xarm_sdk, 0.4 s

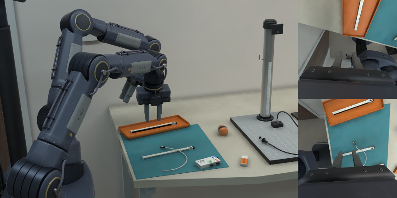R 376 292 138, -4 20 -98, 98 17 0, 30. L 271 479 144, -47 -19 -86, 38 -93 0, 30. Camera 359 -1314 830, 0 93 -36, 100 -2 -4
right.set_servo_cartesian([376.5, 291.6, 137.6, -179.9, -11.9, 100.0])
right.set_gripper_position(230)
left.set_servo_cartesian([271.4, 478.5, 143.7, -179.9, 30.6, 22.1])
left.set_gripper_position(229)

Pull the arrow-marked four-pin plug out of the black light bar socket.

finish()
